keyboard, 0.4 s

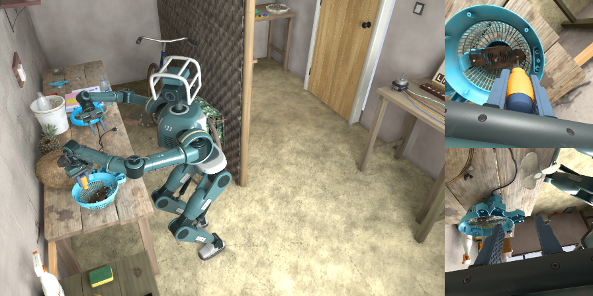R -701 1101 1567, 41 76 -51, 80 -3 60, 46. L -679 1144 1194, 4 100 -2, -61 0 -79, 28. Base. Camera 1349, -1 62 79, 100 1 0

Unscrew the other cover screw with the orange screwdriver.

L> a4 s2 e47 j1 x28
